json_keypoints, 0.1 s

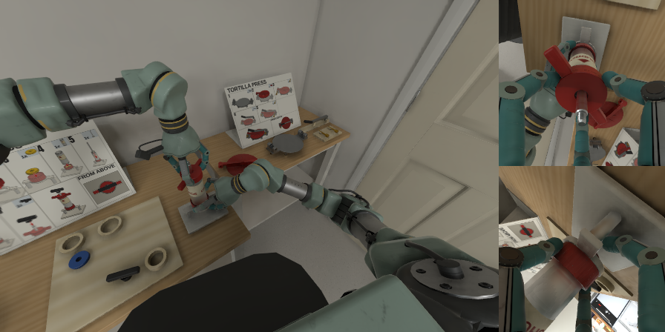R 501 -11 53, 32 72 -62, -92 8 -39, 61, tips 0 -34 146, 31 18 147, -37 27 148. L 501 3 202, -1 0 -100, 62 78 -1, 55, tips 0 35 146, 31 -19 146, -31 -18 146. Base. Camera 103 -29 575, 68 -25 -69, -35 -94 0
{"right": {"points": [463.0, -97.5, 126.7, 538.4, -14.1, 68.3, 463.9, -8.0, 37.1], "thumb": [0.0, -34.2, 146.0], "index": [31.3, 17.8, 146.8], "middle": [-36.8, 26.6, 148.0]}, "left": {"points": [502.3, 3.5, 322.0, 524.8, 32.8, 201.8, 478.1, -26.3, 202.2], "thumb": [0.0, 35.2, 145.9], "index": [30.6, -18.7, 145.8], "middle": [-31.4, -17.7, 146.1]}, "base": [0.0, 0.0, 0.000]}

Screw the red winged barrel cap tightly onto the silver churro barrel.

{"right": {"points": [461.8, -98.1, 126.2, 530.5, -14.1, 65.1, 469.5, -9.3, 39.2], "thumb": [0.0, -17.5, 140.4], "index": [30.6, 18.4, 146.7], "middle": [-19.4, 11.4, 143.8]}, "left": {"points": [502.2, 3.7, 321.2, 530.1, 14.7, 201.2, 474.1, -7.9, 201.3], "thumb": [0.0, 19.3, 140.9], "index": [11.6, -4.6, 137.8], "middle": [-11.6, -6.3, 138.8]}, "base": [0.0, 0.1, 0.000]}
